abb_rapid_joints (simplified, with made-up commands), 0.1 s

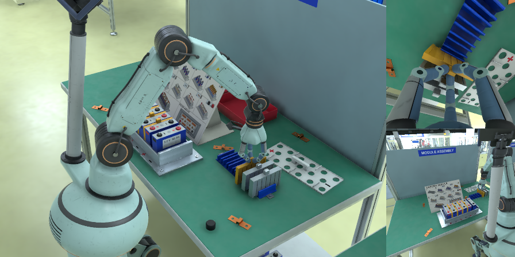R joints 20 18 107 5 46 -24, 418 -159 100, 1 0 -100, 100 0 1, 9, tips 0 -12 144, 12 5 144, -11 6 144. Torso joints 206. Base. Camera -502 -1191 1153, 45 70 -56, 84 -54 0
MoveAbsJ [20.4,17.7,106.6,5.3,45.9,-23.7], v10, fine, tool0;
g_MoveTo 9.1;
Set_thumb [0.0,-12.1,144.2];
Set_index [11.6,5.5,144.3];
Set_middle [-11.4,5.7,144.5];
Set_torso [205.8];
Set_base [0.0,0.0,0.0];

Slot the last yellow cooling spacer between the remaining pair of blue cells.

MoveAbsJ [20.5,16.7,106.3,5.2,47.2,-23.6], v40, fine, tool0;
g_MoveTo 0.0;
Set_thumb [0.0,-4.4,140.2];
Set_index [-0.4,0.5,137.3];
Set_middle [0.7,-0.3,137.2];
Set_base [0.0,0.2,0.0];
